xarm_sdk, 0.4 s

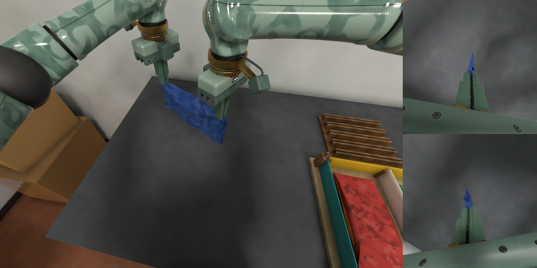R 461 -47 218, 0 0 -100, -73 68 0, 2. L 605 112 216, 0 0 -100, 73 -68 -1, 2. Base. Head 0 52. Camera 161 0 518, 62 0 -79, 0 -100 0
right.set_servo_cartesian([460.9, -46.8, 218.3, -180.0, -0.1, -133.2])
right.set_gripper_position(17)
left.set_servo_cartesian([605.2, 111.7, 216.2, -179.7, 0.0, 46.8])
left.set_gripper_position(17)
base.move(0.0, 0.0, 0.0)
head.move(-0.1, 51.9)

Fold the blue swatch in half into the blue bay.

right.set_servo_cartesian([411.4, -48.3, 222.0, -180.1, -0.2, -144.8])
right.set_gripper_position(9)
left.set_servo_cartesian([584.5, 76.4, 220.7, -179.7, 0.5, 35.0])
left.set_gripper_position(0)
base.move(0.0, 0.1, 0.0)
